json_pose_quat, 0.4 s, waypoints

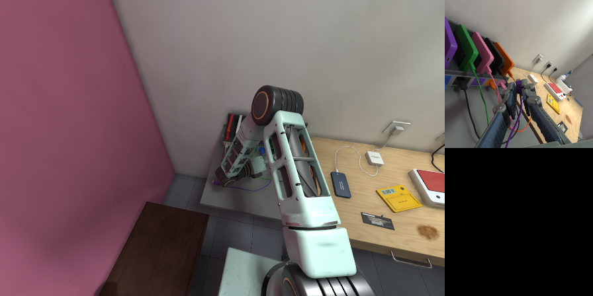R 537 28 158, 67 -73 -15, -34 -48 81, 11. Base. Camera -5 155 787, 63 16 -76, 24 -97 0
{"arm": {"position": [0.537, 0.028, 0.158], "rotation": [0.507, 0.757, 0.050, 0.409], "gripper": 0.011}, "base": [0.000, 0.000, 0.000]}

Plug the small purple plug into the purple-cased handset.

{"arm": {"position": [0.593, 0.095, 0.149], "rotation": [0.583, 0.682, 0.235, 0.374], "gripper": 0.000}}
